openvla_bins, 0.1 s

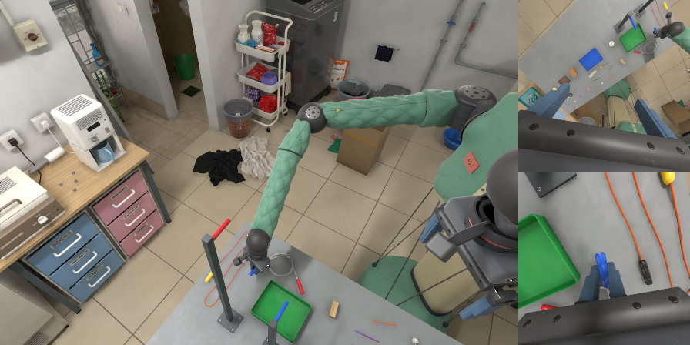R -15 395 1221, -6 72 69, -68 -54 50, 14. L 290 152 460, 2 67 74, -12 -74 66, 110. Camera 1238, -2 -67 -74

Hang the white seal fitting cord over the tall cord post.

130 115 113 124 130 132 1 128 128 128 128 128 128 255
